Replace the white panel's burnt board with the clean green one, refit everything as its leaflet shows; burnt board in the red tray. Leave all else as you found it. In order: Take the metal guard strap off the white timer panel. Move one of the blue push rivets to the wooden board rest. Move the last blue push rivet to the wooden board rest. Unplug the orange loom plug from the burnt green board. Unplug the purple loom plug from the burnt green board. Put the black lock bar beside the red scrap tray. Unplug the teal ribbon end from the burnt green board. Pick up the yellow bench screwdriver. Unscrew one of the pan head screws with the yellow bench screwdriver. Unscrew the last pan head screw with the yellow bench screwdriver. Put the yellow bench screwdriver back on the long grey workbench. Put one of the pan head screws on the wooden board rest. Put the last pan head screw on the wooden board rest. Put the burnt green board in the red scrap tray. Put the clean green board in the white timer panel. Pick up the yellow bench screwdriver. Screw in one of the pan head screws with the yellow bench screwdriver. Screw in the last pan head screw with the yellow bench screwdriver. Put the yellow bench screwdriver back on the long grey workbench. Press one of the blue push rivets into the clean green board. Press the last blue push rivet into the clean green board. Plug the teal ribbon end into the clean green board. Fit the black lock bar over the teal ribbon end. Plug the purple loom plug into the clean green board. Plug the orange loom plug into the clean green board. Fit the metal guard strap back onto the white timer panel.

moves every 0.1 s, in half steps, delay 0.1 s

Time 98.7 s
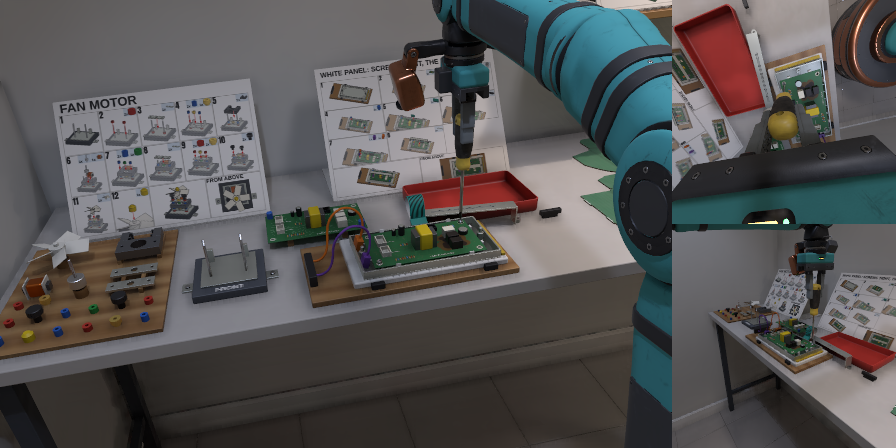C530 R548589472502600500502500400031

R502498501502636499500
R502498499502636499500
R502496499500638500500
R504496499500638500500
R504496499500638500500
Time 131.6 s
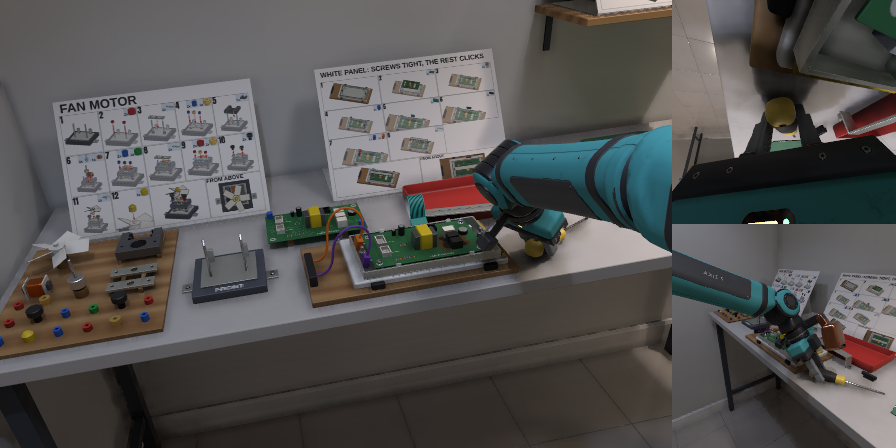C530 R584640459543582537435500576031

hold
hold
R500498500
hold
hold
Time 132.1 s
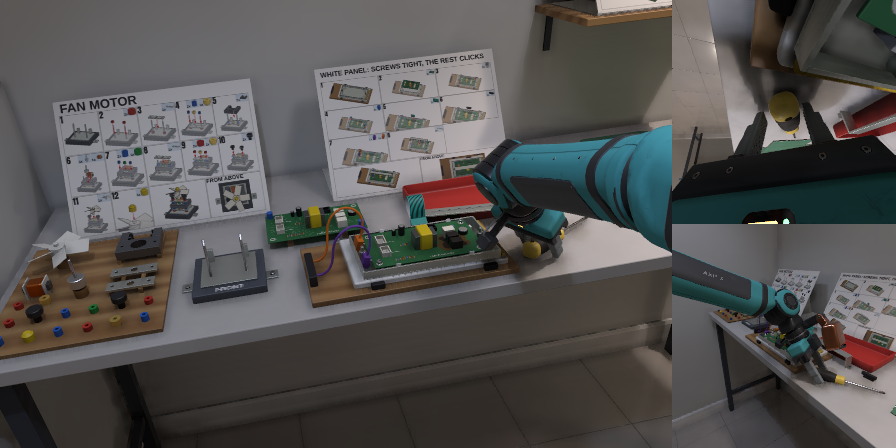C530 R584640459543582537435500576050

R499482498497500505500
R499458496497502505500
R495430497495506512500
R489410499495514518500
R469410507490524530500
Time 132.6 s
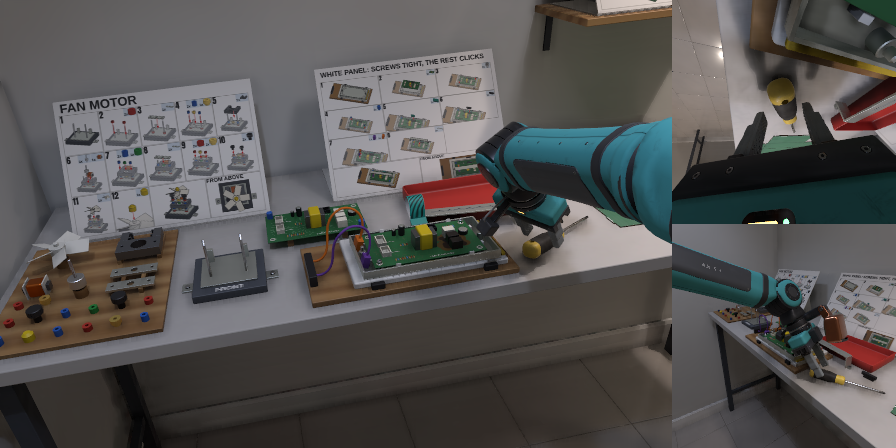C530 R583632459540585534437499577050

R443426519487532539500
R413452532482538545500
R390476543480540546500
R376492547478540544500
R372500548476540540500
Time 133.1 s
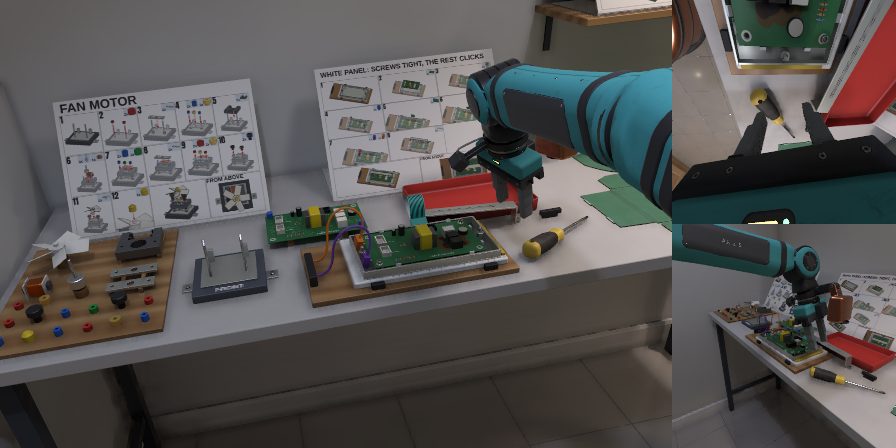C530 R568620464520597517459493591050

R391506541477536536500
R415512531481530528500
R449512517487520519500
R475508507493512511500
R492502500
